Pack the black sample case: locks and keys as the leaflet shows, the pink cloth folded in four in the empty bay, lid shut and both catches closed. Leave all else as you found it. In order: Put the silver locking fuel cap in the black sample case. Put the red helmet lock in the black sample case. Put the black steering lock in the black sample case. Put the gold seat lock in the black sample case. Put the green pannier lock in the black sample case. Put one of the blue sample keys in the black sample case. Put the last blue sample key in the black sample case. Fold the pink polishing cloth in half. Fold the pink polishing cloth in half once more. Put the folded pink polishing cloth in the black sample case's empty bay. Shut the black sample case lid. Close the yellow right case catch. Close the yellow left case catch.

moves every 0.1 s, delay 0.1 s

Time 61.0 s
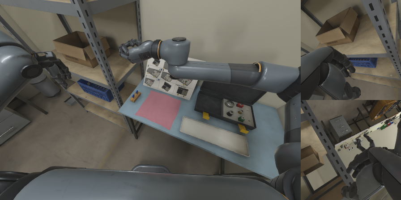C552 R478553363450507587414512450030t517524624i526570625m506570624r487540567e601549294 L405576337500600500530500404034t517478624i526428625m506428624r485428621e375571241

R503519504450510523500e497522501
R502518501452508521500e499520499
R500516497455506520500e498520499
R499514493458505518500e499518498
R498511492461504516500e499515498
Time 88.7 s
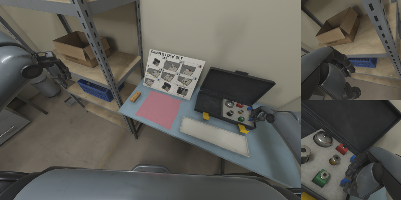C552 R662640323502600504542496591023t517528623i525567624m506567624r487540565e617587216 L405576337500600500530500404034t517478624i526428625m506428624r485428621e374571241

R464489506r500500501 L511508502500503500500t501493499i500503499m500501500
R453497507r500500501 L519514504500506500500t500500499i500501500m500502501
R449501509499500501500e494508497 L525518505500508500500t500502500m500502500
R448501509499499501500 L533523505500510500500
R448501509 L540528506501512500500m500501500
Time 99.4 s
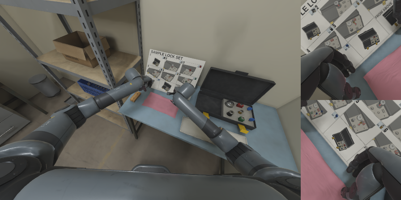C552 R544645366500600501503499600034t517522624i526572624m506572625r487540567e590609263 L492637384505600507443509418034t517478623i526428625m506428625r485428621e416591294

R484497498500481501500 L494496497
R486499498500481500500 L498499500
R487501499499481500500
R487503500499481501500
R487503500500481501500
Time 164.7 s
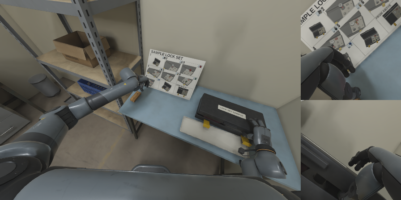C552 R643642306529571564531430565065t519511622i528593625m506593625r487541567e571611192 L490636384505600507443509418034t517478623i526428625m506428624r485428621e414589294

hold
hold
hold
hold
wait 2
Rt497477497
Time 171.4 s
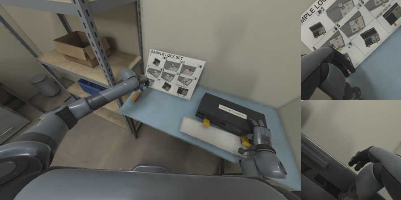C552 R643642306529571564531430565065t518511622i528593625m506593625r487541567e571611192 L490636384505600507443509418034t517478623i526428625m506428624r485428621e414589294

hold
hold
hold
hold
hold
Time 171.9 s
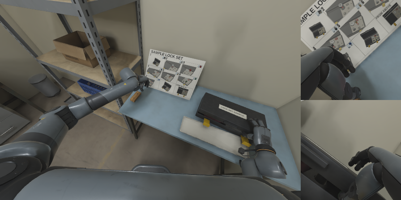C552 R643642306529571563531430565065t518511622i528593625m506593625r487541567e571611192 L490636384505600507443509418034t517478623i526428625m506428624r485428621e414589294

hold
hold
hold
Rt498477497
hold
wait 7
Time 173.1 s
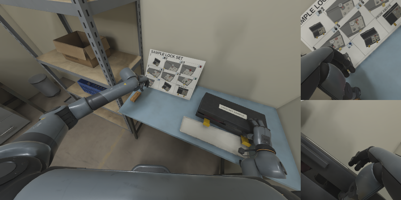C552 R643642306529571563531430565065t518511622i528593625m506593625r487541567e571611192 L490636384505600507443509418034t517478623i526428625m506428624r485428621e414589294

hold
hold
hold
hold
hold
hold
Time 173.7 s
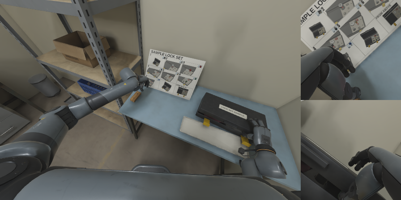C552 R643642306529571564531430565065t518511622i528593625m506593625r487541567e571611192 L490636384505600507443509418034t517478623i526428625m506428624r485428621e414589294

hold
hold
R501505504
R499500509
R498497510
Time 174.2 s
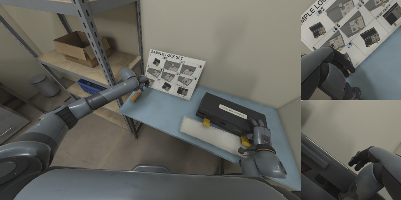C552 R643641308530572563531430565073t516504621i528593625m506593625r487541567e572611192 L490636384505600507443509418034t517478623i526428625m506428624r485428621e413589294

R497496508
R496495505t502488498
R495494502t503490499
R494495496t503491499
R492497490t503493499
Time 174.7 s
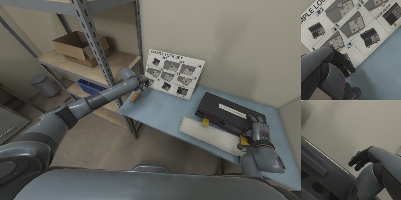C552 R641638310530572563531430565085t516491620i528593625m506593625r487541567e571611191 L490636383505600507443509418034t517478623i526428625m506428624r485428621e413589293

R491501488t502495499
R492502488t501497499
R492502488t499508503
R492502489t499512504
R494501493t499513504
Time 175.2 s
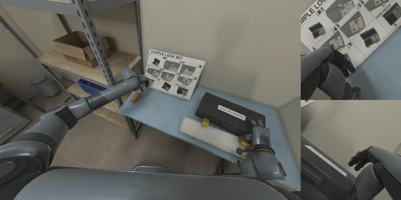C552 R637639303530572563531430565086t517490621i528593625m506593625r487541567e565609187 L490636384505600507443509418034t517478623i526428625m506428624r485428621e413589293

hold
hold
Rt500501500
R500501501
R495504505
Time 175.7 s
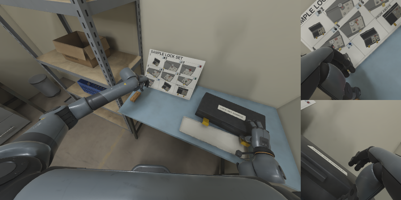C552 R636639303529572563531430565076t517501624i528593625m506593625r487541567e564609186 L490636384505600507443509418034t517478623i526428625m506428624r485428621e413589293

R491509508
R493513509
R497514509
R502510508
R505505508
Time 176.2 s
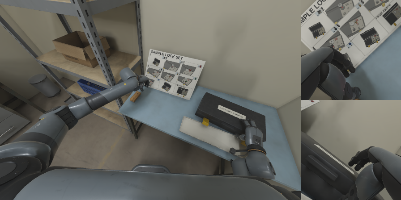C552 R633645307529572563531430565076t517500624i528593625m506593625r487541567e562613192 L490636383505600507443509418034t517478623i526428625m506428624r485428621e413589293

R505501509
R504500511
R506501516
R507501520t500505501
R509502524t500509501
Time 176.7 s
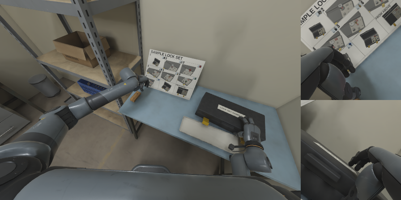C552 R636645313529573562532431565085t516492622i528593625m506593625r487541567e568614196 L490636384505600508443509418034t517478623i526428625m506428624r485428621e414589294

R511504529t501513502
R512505532t501518503 L502503504
R511505533t502521503
R510504529504499498500t503524503 L501503504
R509504525t505527502
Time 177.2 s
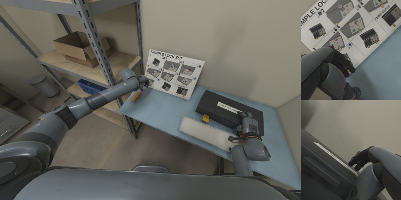C552 R639645322528575560533434567089t513488621i528593625m506593625r487541567e576616203 L490636384505600508443509418034t517478623i526428625m506428624r485428621e414590295

R507503521t506528502
R505502516t506527501
R502499506t506524500 L502502503
R498497495t505522500 L502501502
R494496486t504520499
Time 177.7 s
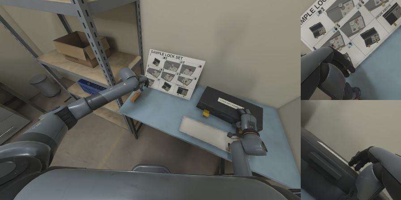C552 R640646324529573562531432566070t519507623i528593625m506593625r487541567e573617204 L490636384505600507443509418034t517478623i526428625m506428624r485428621e413589293

R491497478t502514500 L501500500
R490498472t499500501
R490498472t497485501 L501500499
R491499477t497483500 L501500500
R493499484t498487500
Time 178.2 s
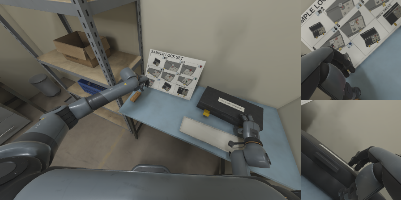C552 R635644311529572563531430565069t518507624i528593625m506593625r487541567e565614194 L490636384505600507443509418034t517478623i526428625m506428624r485428621e413590294

R496500492
Rt499497500 L499500500
hold
hold
R499500501 L499500499
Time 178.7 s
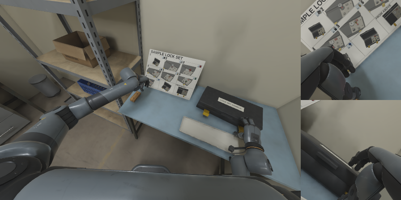C552 R634644309529572563531430565076t517501624i528593625m506593625r487541567e563613192 L490636384505600507443509418034t517478623i526428625m506428624r485428621e413589293

hold
L499500500
hold
hold
hold
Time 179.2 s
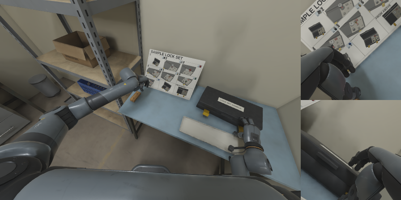C552 R633644309529572563531430565076t517501624i528593625m506593625r487541567e563613193 L490636383505600507443509418034t517478623i526428625m506428624r485428621e413589293

hold
hold
hold
R500500499500502500500
R499500499500505500500
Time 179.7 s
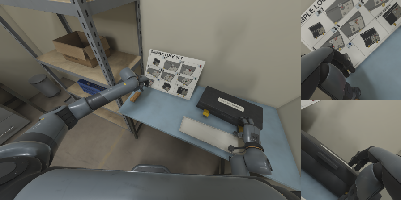C552 R633644309530572563532430564076t517501624i528593625m506593625r487541567e562614193 L490636383505600507443509418034t517478623i526428625m506428624r485428621e413589293

R498500499500508500500
R498499499500509500500
R502499497500509500500
R507501493500508500500
R512501491500505500500
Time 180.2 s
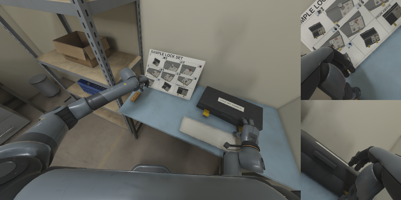C552 R634644307538572558541431559076t517501624i528593625m506593625r487541567e550617199 L490636383505600507443509418034t517478623i526428625m506428624r485428621e413589293

R515501490
R513501491
R510501494
R505500497
R501500499
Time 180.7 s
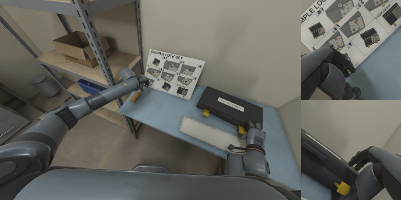C552 R640645303540572557542431558076t517501624i528593625m506593625r487541567e553617198 L490636384505600507443509418034t517478623i526428625m506428624r485428621e413589293

hold
hold
R504500506498500501500
R508499512496500502500
R511497516494500504500
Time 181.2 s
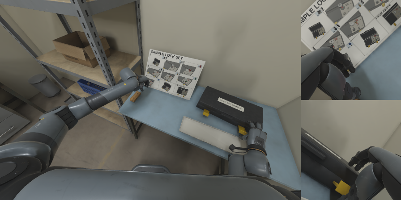C552 R642645306539574555543433560076t517500624i528593625m506593625r487541567e558617198 L490636383505600507443509418034t517478623i526428625m506428624r485428621e413589293

R512495516492500506500e553487490
R510493513490500508500e565475485
R507492509488500509500e567467487
R506492509487500509500
R506494511486500509500
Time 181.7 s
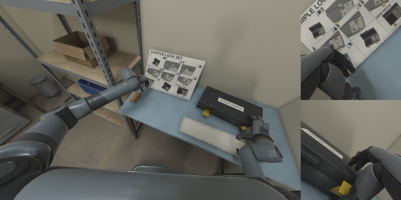C552 R646642312528587541551450570076t517500624i528593625m506593625r487541567e590604193 L490636384505600507443509418034t517478623i526428625m506428624r485428621e413590293

R506495511486500510500
R507496511487500509500
R506496510489500508500
R506497508490500507500t500502500i500498500m500498500
R504501505t500504500
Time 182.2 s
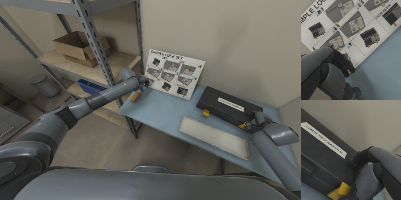C552 R649641316513597519557477579076t517500624i528593625m506593625r487541567e612586201 L490636383505600507443509418034t517478623i526428625m506428624r485428621e413589293

R502504503t500514501i500494501m500493500r500500498
R501505501t501526499i499488500m500487499r500500497
R501504501t502538495i499482500m500481498r500500497
R503504503499500501500i499484499r500500497
R504505504t503536492i499482498m500484497r500500497
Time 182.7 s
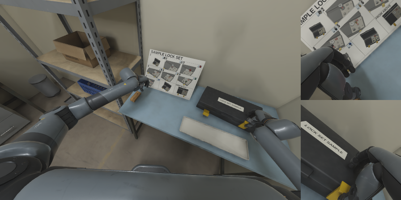C552 R650641318512598517557479579056t517511624i527585625m506581623r487541564e614587203 L490636384505600508443509418034t517478623i526428625m506428624r485428621e414590294

R505505505t503536492i499482498r500500497
Rt503533492i499484498m500493499r500500497
Rt502525496i499488499m500500502
Rt502516498i499492500m500505503r500501497
Rt501509499i500496500m500508503
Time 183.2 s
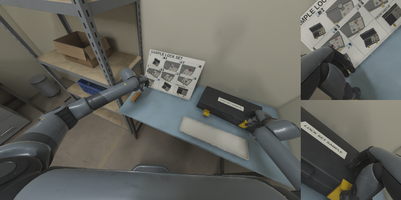C552 R651641318512598518557478579047t516513624i527583625m506571621r487541559e613587203 L490636384505600508443509418034t517478623i526428625m506428624r485428621e414590294

Rt501505499i500498500m500510503r500501498
Rt501504500i500499500m500510503r500501499
R499502500t501502500i500503500m500510502r500500502
R496499496t501496500i501508500m500512502r500499505e504490496
R493496493t501490500i501510500m500514502r500499505
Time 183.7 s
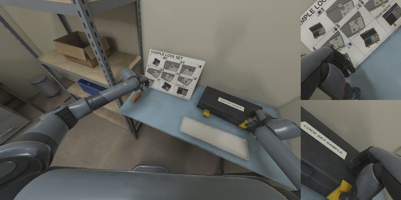C552 R650640317511598516557480579057t516511624i527585625m506584624r487541559e613585202 L490636383505600507443509418034t517478623i526428625m506428624r485428621e413589293

R490493490i501508500r500499506
R483493494502500499500m500505500r500499505 L500499499
R476496503506500496500
R467498510508500494500r500500502 L501500500
R459498514510500493500
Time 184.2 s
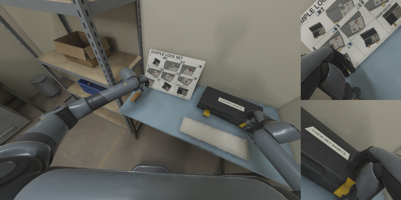C552 R641638316515597521557474578076t517501624i528593625m506593625r487540566e607592197 L490636384505600507443509418034t517478623i526428625m506428624r485428621e413589294

R453498516512500492500e463539501
R449497518513500491500e458538504 L499500500
R447497518513500490500e453536506
R447498519513499491500e451532508 L499500500
R451502518513499492500e453526509
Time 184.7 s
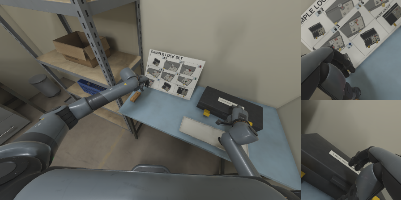C552 R612636327532584544549446568076t517501624i528593625m506593625r487540566e583611200 L490636384505600507443509418034t517478623i526428625m506428624r485428621e413590293

R457507517511500492500e460519509
R469514515508500494500
R480521512506499496500 L500500500
R489520509504499497500
R494515506503499498500
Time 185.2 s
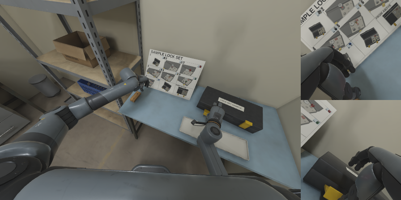C552 R597643335540573555543432559076t517501624i528593625m506593625r487540566e570618205 L490636384505600507443509418034t517478623i526428625m506428624r485428621e413590293

R497507503
R499502500
hold
hold
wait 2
R505500504498500501500
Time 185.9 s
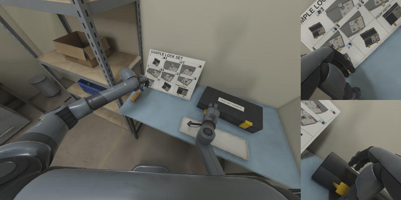C552 R596645336540572557542431558076t517501624i528593625m506593625r487540566e571618205 L490636384505600507443509418034t517478623i526428625m506428624r485428621e413590293

R509500509496501503500
R512498513494501505500
R512495515492500506500
R510493513490500507500
R507492510488500508500
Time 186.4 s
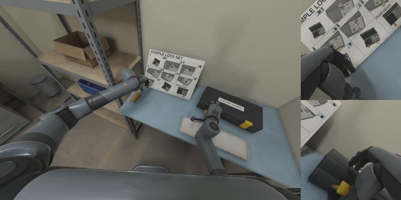C552 R602643342533582547548443566076t517500624i528593625m506593625r487540566e572621213 L490636384505600507443509418034t517478623i526428625m506428624r485428621e413590293

R506492509486500509500
R507493510486500510500
R507495511486500510500
R507497511487500509500
R506498509489500508500
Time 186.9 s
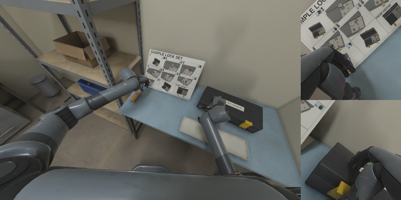C552 R605641347517596524556471578076t517500624i528593625m506593625r487540566e582620227 L490636384505600507443509418034t517478623i526428625m506428624r485428621e413590293

R506499508490500507500t500502500i500498500m500497500
R504501505t500504500m500498500
R502504503t500514501i499493501m500493500r500500498
Rt501526499i499487500m500488499r500500497
R501505501t502538495i499482499m500482498
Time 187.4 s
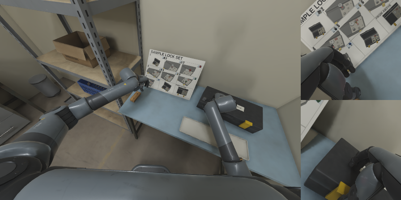C552 R607641349511598516557480580069t517504624i527588625m506591624r487540565e584619234 L490636384505600507443509418034t517478623i526428625m506428624r485428621e413590294

R503505503r500500497
R504505504t503536491i499482497m500484497r500500497e505499504
R505505504t503535492i499483498e505498505
R505505504t502527494i499488499m500495500r500500497
Rt501518497i499493500m500503502
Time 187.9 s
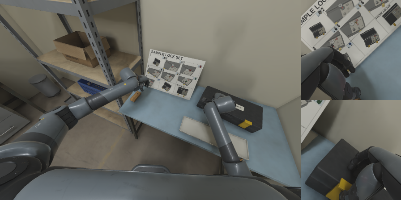C552 R607641350512598519557478579044t518515624i527580624m506570621r487540561e585619234 L490636384505600508443509418034t517478623i526428625m506428624r485428621e414590294

Rt500510499i500496500m500507503r500501497
Rt499505499i500499500m500509503
Rt499502500i500500501m500510503r500501498
R504505501t499502500i500501501m500509503r500501499 L502501501
R502502497t499499500i500505501m500509502r500500501
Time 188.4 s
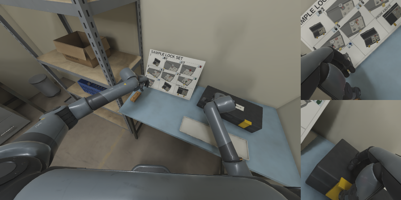C552 R607640350511598518557479580049t518512624i526579624m506577623r487542557e586619234 L490636384505600507443509418034t517478623i526428625m506428624r485428621e414590294

R498500493t499493500i501510500m500511501r500499505
R495496490t499488500i501512500m500512501r500499508
R492491489t500498499i500500499m500500501r500499508
R492486490t500497500i500502500m500501500
R494482493t500493500i501506500m500506500
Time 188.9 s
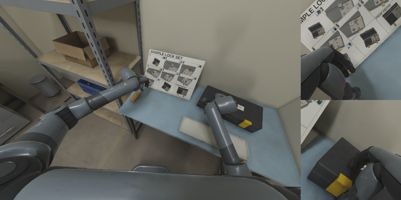C552 R604638345511598516557481580065t517506624i527587625m506588625r487540566e584619231 L490636383505600507443509418034t517478623i526428625m506428624r485428621e413589293

R496475495t500487500i501510500m500512499
R496469494i501509500
R495466493
R495465492m500502500
R495468493499500500500e507497510
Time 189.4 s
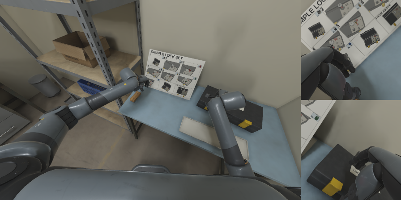C552 R601620341511598516557481580090t517493624i528600625m506599624r487540567e586618233 L490636383505600507443509418034t517478623i526428625m506428624r485428621e413589293

R495474494e507497510
R497481496e504498507
R498487498
R499493498
R500498499
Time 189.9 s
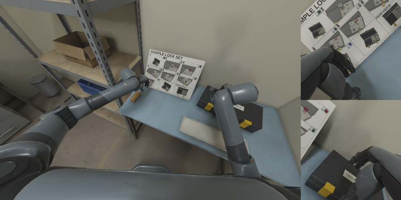C552 R599611339510598515557481580090t517493624i528600625m506600624r487540567e588617237 L490636383505600507443509418034t517478623i526428625m506428624r485428621e413589293

hold
hold
hold
hold
hold
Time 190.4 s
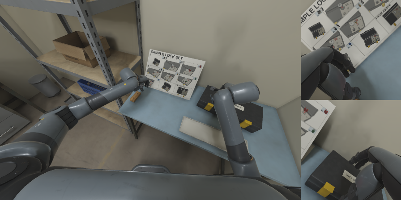C552 R599611339510598515557481580090t517493624i528600625m506600624r487540567e588617237 L490636383505600507443509418034t517478623i526428625m506428624r485428621e413589293

hold
hold
hold
hold
hold
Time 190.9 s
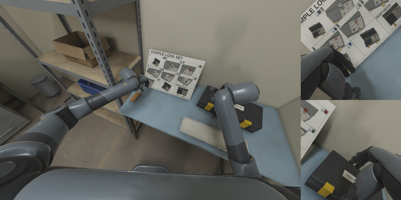C552 R599611339511598515557481580090t517493624i528600625m506600624r487540567e588617237 L490636383505600507443509418034t517478623i526428625m506428624r485428621e413590293

done
